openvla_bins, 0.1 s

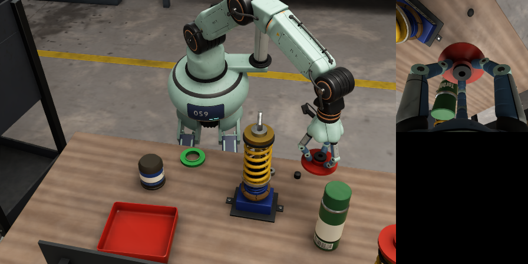R 348 72 1269, 4 75 66, 100 0 -6, 41, tips 0 -28 146, 24 14 146, -25 14 146. Base. Camera 1097, -4 -76 -65

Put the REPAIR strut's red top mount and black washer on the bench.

130 138 136 128 126 127 48 128 128 128 128 128 128 128 128 128 128 128 128
